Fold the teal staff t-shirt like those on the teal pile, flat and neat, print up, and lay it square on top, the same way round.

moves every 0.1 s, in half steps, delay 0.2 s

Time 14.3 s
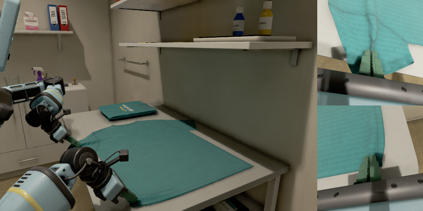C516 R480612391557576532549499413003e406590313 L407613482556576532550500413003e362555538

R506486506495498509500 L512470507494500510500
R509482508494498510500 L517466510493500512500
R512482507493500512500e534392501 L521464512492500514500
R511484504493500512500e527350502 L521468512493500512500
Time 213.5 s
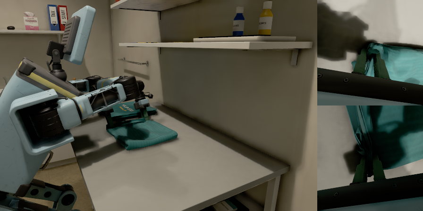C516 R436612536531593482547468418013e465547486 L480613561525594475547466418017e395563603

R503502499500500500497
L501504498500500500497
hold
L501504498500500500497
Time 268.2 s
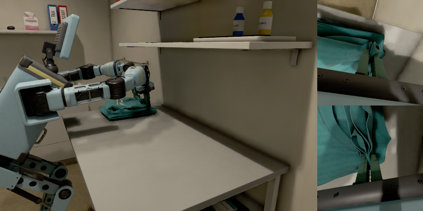C516 R482594604515598514585479549005e445553526 L457595648518598511585479549009e372549652

Re492466502
Re491466504
Re486452504
Re487460506
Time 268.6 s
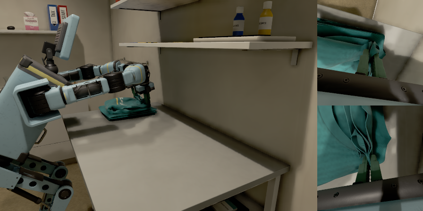C516 R482594604515598515585479549005e444547525 L457596648518598511585479549009e372550652

R501502498499500502500e485468510
Re484470512
Re482470511
Re482472511
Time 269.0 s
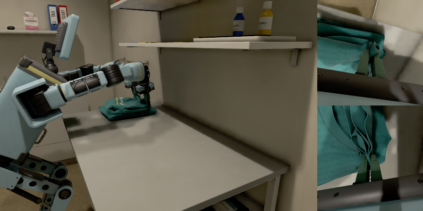C516 R482595604515598515585480549005e441538527 L457595648518598511585479549009e372549652

Re480472514
Re480474514
Re478476518
Re478478515
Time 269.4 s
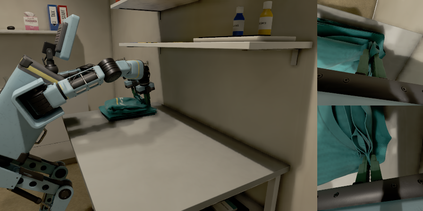C516 R482594604515598515585480549005e437531529 L457595648518598511585479549009e372549652

R501500498
hold
hold
hold
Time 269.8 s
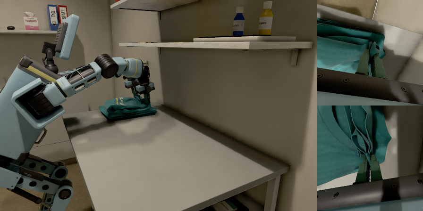C516 R482594604515598515585480549005e433527532 L457595648518598511585479549009e372549652

hold
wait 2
R497496498501502498500 L497496498501500498500
R491490495503500495500 L492492498502500497500
R486484492504500493500 L487486495501502494500
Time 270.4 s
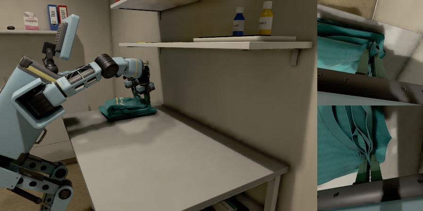C516 R482594604515598515585480549005e433527532 L457595648518598511585479548009e372549652

R484480491504500493500e502474469 L483482490503502490500
R481476489505500491500e505474459 L479476488504500489500
R477474487509500489500e501466454 L477472487505500487500
R471468486510498487500e493458452 L472468484506500485500
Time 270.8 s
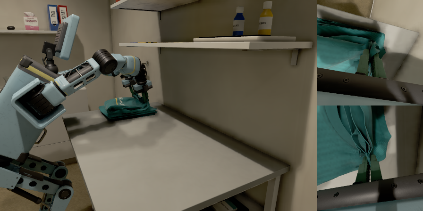C516 R479590602521596518584472547005e433520525 L454591646525596514583471547009e366547658

R466464483508498486500e492460449 L469464482504500484500
R464460482510498487500e497468445 L467462481504502484500
R465460480510498490500e501478443 L465460480503502486500
R465458480510498494500e505486443 L464460479500502488500
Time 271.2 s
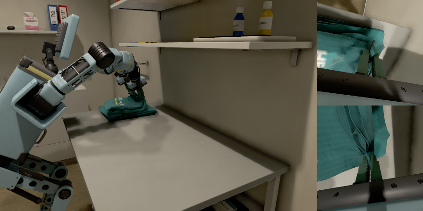C516 R472582598531592526580460546005e432512514 L447583642536591518580460545009e358544664

R464458479509498496500e512498442 L464460479499504490500
R463458481508496498500e514504443 L464460479499504490500
R464462479508496498500e514508448 L464460479498502492500
R465460480508498498500e512508451 L464458479498502492500
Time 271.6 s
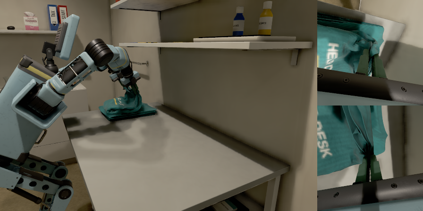C516 R465574594534588532577454544005e433510504 L440576638544588517577453543009e352541668

R464460482508498498500e509510457 L465460477498502492500
R463460481504496500500e509514464 L464460479499502495500
R463460481e512518470 L464460479498502499500
R464458479501498503500e514520476 L464458479497502501500
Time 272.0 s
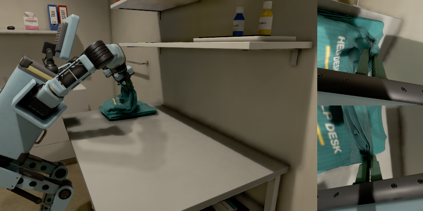C516 R457565590535586538576451543005e436512493 L432567633549586515575449543009e346538671

R464458479502498504500e514520480 L464460479497502501500
R463460481e513520485 L464458479496502500500
R463458481501498503500e512520491 L464458479496502500500
R463460481501498503500e511520493 L464458479497502501500
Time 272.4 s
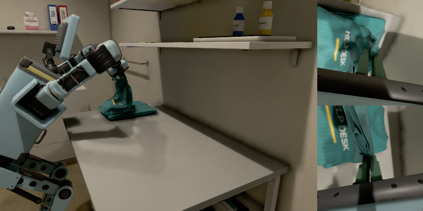C516 R448555584532586540576452543005e439517487 L423556628550586512575450543009e341532671

R465458480501498505500e511518497 L464458479496502502500
R465456480500498507500e510516503 L464458479495502501500
R464456482500498507500e510518510 L465458480494502503500
R464458482499500506500e510516515 L464458482493502505500
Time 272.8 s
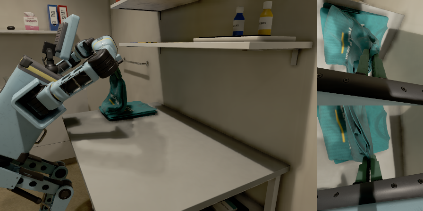C516 R441547580529587541577454544005e441520486 L416548624549586509576452543009e339529671

R466456483499498506500e506510517 L465456480494502503500
R468456484499498509500e500498512 L467456481494502503500
R471460483499500509500 L469458482493502505500
R472462484498500508500 L474462485493500505500
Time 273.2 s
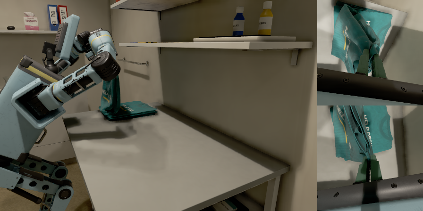C516 R433537576524588541579458545005e443523489 L408539620547588504578456544009e337524669

R475466488496498507500 L477464487494500506500
R482470492499498506500 L482470487495502504500
R486476492500500504500 L485476489496502502500
R488482493500500504500 L488482493496500502500
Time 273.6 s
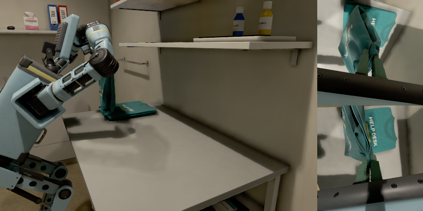C516 R427529573518590540581463546005e441520490 L403530617544590499580461546009e336520667

R491486495 L493486496e494488494
R497492498 L497492498
R498496499
hold
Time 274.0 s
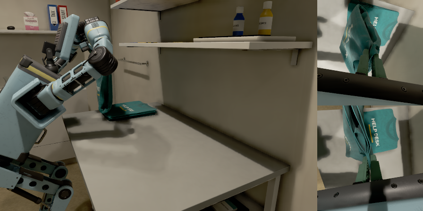C516 R425526572516590540582466546005e440518490 L401527615542591497581463546009e335518666

hold
hold
hold
hold
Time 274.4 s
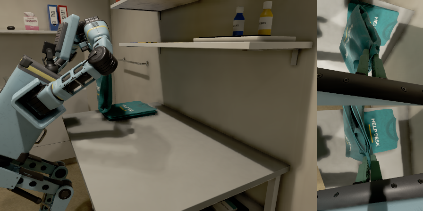C516 R425525572516590540582466546005e440518490 L400526615542590497581463546009e335517666

B499500500
B490500500
B476500500
L493496496500500500500 B465500500
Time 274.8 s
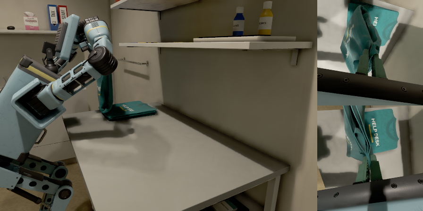C516 R424526572515591539582466546005e438518489 L400527615542591497581464546009e334517665

B465500500
L497498498 B476500500
R509504505499500502500
hold
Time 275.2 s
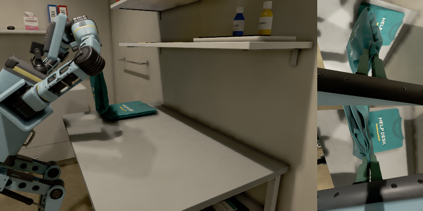C516 R411525564516590540581465546005e429517484 L387526608543590498581463546009e324517660

R507504504
hold
hold
hold
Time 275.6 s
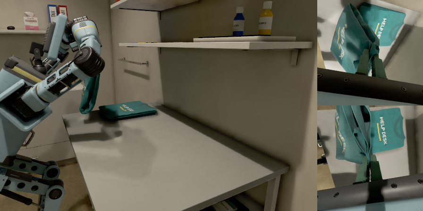C516 R412526565515591539582466546005e427518483 L388527608542591497581464546009e322517659

hold
hold
hold
hold
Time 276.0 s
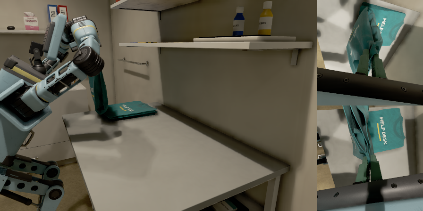C516 R412525565515591539582466546005e427518483 L388527608542591497581464546009e322517659

hold
hold
hold
hold
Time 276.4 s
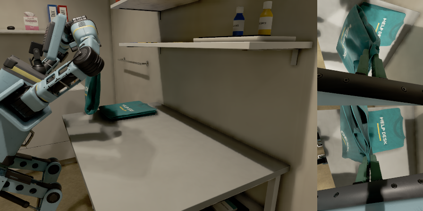C516 R412525565515591539582466546005e427518483 L388526608542591497581464546009e322517659

hold
hold
hold
hold
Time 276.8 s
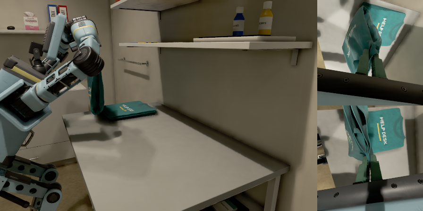C516 R412525565515591539582466546005e427518483 L388526608542591497581464546009e322517659

hold
hold
hold
hold
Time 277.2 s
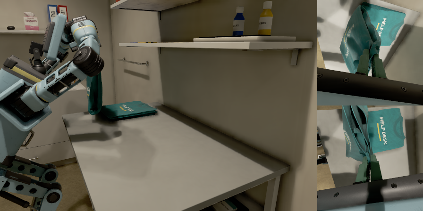C516 R412525565515591539582466546005e427518483 L388526608542591497581464546009e322517659

hold
hold
hold
hold
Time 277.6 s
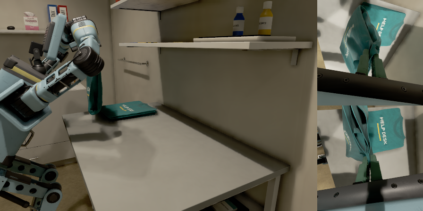C516 R412525565515591539582466546005e427518483 L388526608542591497581464546009e322517659

hold
hold
hold
hold
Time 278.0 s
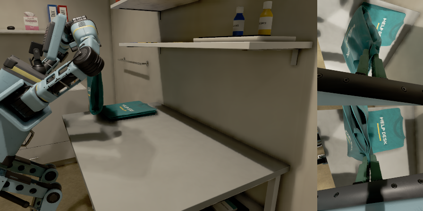C516 R412525565515591539582466546005e427518483 L388526608542591497581464546009e322517659

hold
hold
hold
hold
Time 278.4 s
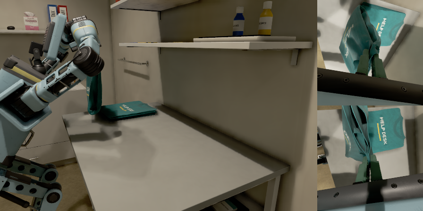C516 R412525565515591539582466546005e427518483 L388526608542591497581464546009e322517659

hold
hold
hold
hold
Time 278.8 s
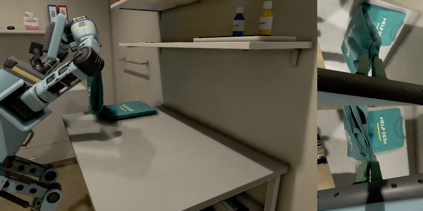C516 R412525565515591539582466546005e427518483 L388526608542591497581464546009e322517659

hold
hold
R503500502501498498500 L498500499
R509500505499496497500
R512502507500494496500 L497502498497498501500
